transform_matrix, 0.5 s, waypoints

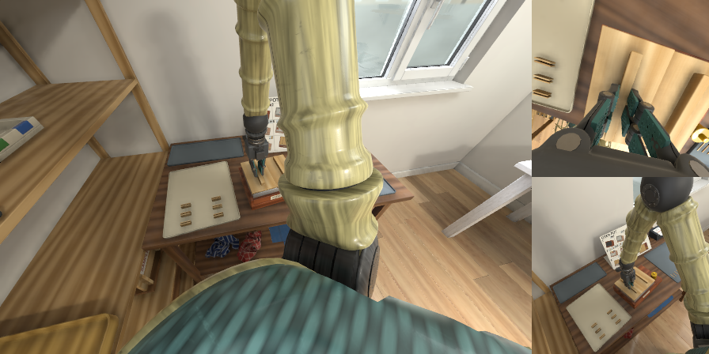R 436 -504 131, 1 0 -100, -59 -81 0, 16. Head -56 46. Camera 96 -67 653, 39 -58 -72, -83 -56 0
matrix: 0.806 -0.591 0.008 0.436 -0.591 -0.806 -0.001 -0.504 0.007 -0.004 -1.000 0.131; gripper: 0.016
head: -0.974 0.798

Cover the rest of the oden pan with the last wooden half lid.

matrix: 0.814 -0.581 -0.002 0.435 -0.581 -0.814 0.001 -0.503 -0.002 0.001 -1.000 0.122; gripper: 0.008
head: -0.972 0.798
